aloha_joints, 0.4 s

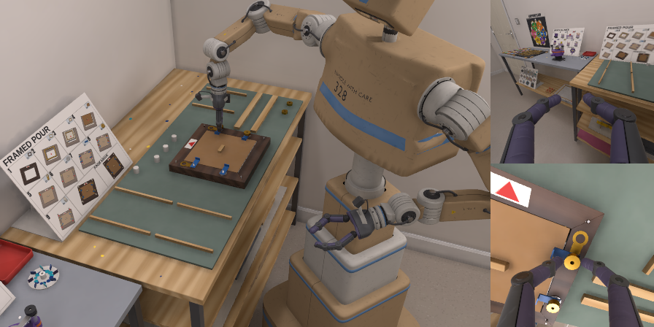R joints 12 83 -36 93 -65 -8 -144, 234 -563 863, 0 0 -100, -53 -85 0, 28, tips 0 -23 146, 0 22 147. L joints -34 27 -27 130 16 -15 95, 331 179 969, 91 -33 -27, -34 -94 0, 34, tips 0 25 146, 0 -25 146. Torso joints 589. Base. Camera 968 905 1937, -40 -69 -61, -87 50 1
[-0.594, 0.465, -0.473, 2.272, 0.278, -0.255, 1.655, 0.27, 0.000, 0.025, 0.146, 0.000, -0.025, 0.146, 0.203, 1.448, -0.636, 1.620, -1.142, -0.145, -2.517, 0.22, 0.000, -0.023, 0.146, 0.000, 0.022, 0.147, 0.589, 0.000, 0.000, 0.000]

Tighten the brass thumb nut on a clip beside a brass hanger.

[-0.594, 0.465, -0.473, 2.272, 0.278, -0.254, 1.655, 0.27, 0.000, 0.025, 0.146, 0.000, -0.025, 0.146, 0.192, 1.455, -0.640, 1.632, -1.123, -0.149, -2.521, 0.17, 0.000, -0.018, 0.146, 0.000, 0.017, 0.147, 0.589, 0.000, 0.000, 0.000]
